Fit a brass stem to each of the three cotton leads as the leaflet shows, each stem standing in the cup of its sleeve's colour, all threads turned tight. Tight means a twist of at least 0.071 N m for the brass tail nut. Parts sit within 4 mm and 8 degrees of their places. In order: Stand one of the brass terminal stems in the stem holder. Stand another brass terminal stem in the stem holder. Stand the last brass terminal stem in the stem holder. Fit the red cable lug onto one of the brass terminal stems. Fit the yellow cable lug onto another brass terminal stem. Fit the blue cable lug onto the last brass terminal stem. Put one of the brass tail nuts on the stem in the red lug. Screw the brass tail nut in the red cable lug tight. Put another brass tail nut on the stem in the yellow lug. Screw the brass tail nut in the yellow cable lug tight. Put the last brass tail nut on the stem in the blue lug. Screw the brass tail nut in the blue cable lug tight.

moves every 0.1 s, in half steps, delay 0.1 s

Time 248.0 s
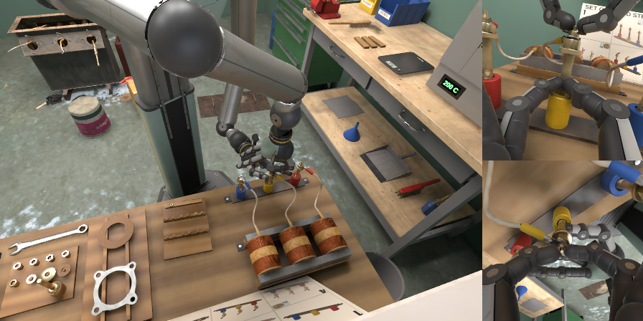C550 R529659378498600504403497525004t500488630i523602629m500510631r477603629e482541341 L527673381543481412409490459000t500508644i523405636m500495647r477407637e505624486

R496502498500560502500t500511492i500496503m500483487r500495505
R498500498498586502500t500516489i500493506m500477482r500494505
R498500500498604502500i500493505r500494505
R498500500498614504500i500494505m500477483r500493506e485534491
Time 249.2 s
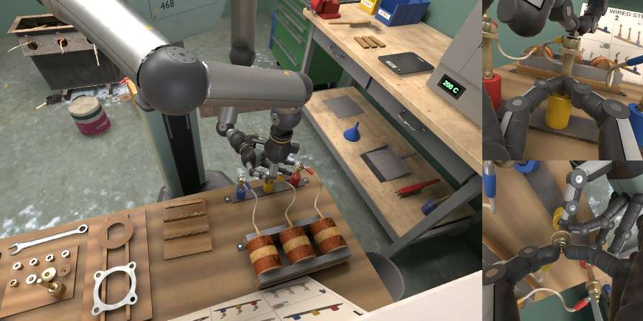C550 R529659378498600505521496598004t500488629i523584643m500509631r477586642e476556338 L527673381542481412409490459000t500508644i523405636m500495647r477407637e505623486

R498502498498592502500
R498500498500566502500i500497501
Ri500496502
hold
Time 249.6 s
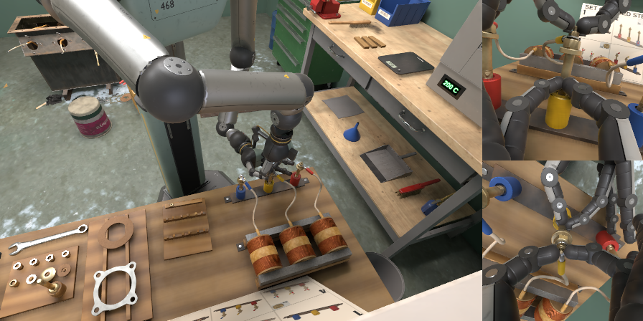C550 R529659378498600505565498576004t500488630i523580644m500509631r477585643e475560338 L527673381543481412409490459000t500508644i523405636m500495647r477407637e505624486

hold
R496502500500500500500
Rt500512492m500482488r500503498
R496500498t500504498m500493497r500501499
R496498498t500499500i500501500m500500501r500501500
Rm500501500
R498498498500494500500t500498500r500502499
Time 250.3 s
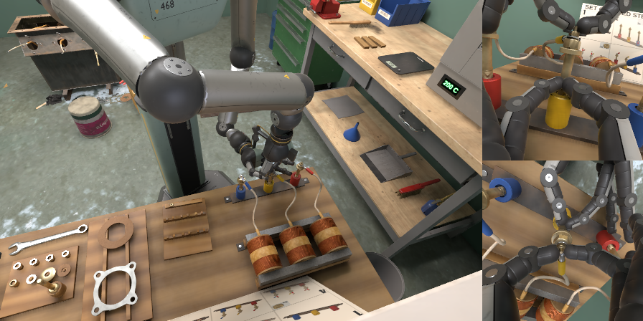C550 R529659378498600505565498576004t500487630i523578645m500509631r477583644e475560337 L527673381542481412409490459000t500508644i523405636m500495647r477407637e505624486

R498496498500470498500m500502499
R498496498502442498500t500498500i500505497m500503500r500505497
R498498498502414496500i500514491r500508494
R498500498504394496500i500517490m500502500r500513491e510468501
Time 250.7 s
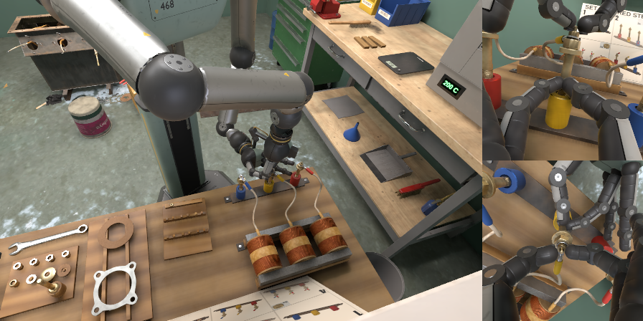C550 R529659378497600505546497589007t500486630i523579645m500511631r477585642e475558338 L527673381543481412409490459000t500508644i523405636m500495647r477407637e505624486

R498498498504384496500i500516489r500509493
R498498498504384496500t500500499i500512491r500508494
R496500498502384496500r500510492e515460507
R498500496502384496500i500507494r500510492
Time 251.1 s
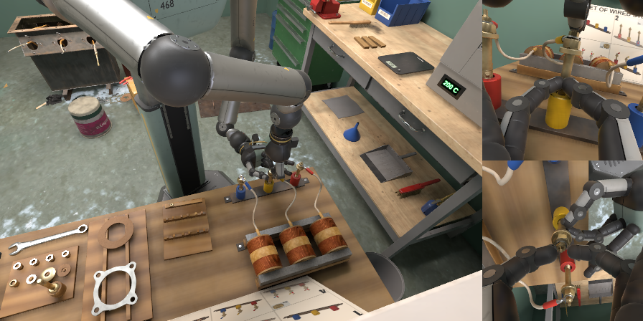C550 R529659379498600505465495594010t500485629i523596634m500512631r477593637e478551338 L527673381543481412409490459000t500508644i523405636m500495647r477407637e505623486

R498500496504384496500i500507494r500507494
R498500496504392496500i500504496r500504497
R496500498502432498500i500502498
R498500498502476498500
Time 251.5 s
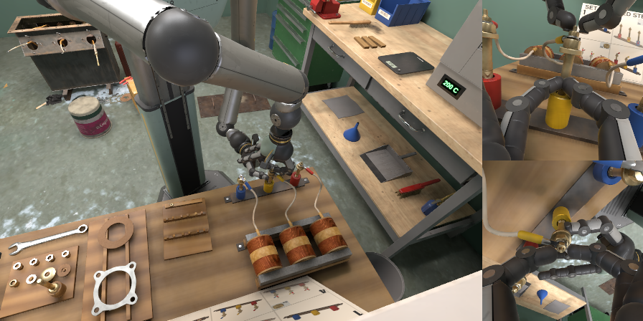C550 R529659378498600504407496535010t500485629i523602630m500513631r477602630e481543340 L527673381543481412409490459000t500508644i523405636m500495647r477407637e505624486

hold
R498500498500500500500r500502498
Rr500502498
Rt500501500m500498500
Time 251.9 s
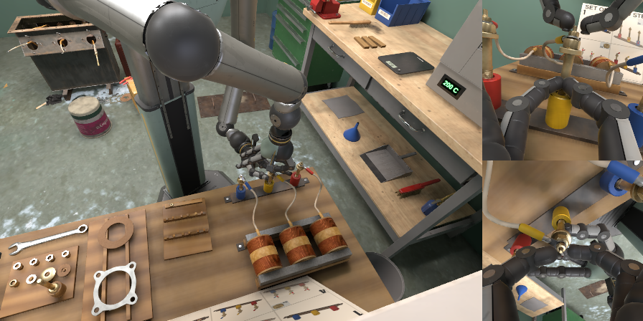C550 R529659378498600505403497525010t500485629i523602629m500513631r477601631e481542341 L527673381543481412410490459000t500508644i523405636m500495647r477407637e505624486

Rt500505500m500495500
R500502498
Rt500502500m500495500r500502498
R496500498500504500500t500499500m500499499
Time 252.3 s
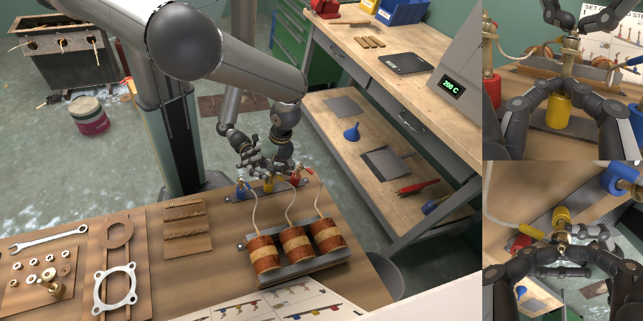C550 R529660378498600504403497525005t500488629i523602629m500510631r477601631e482543341 L527673381543481412409490459000t500508644i523405636m500495647r477407637e505624486

R496500498498528500500t500505497i500497502m500490494r500500499
R498500498498558502500t500511492i500494505m500482487r500498502e498514498
R498500498498588502500t500516489i500494505m500477482r500495504
R498500498498606502500i500494505r500494505
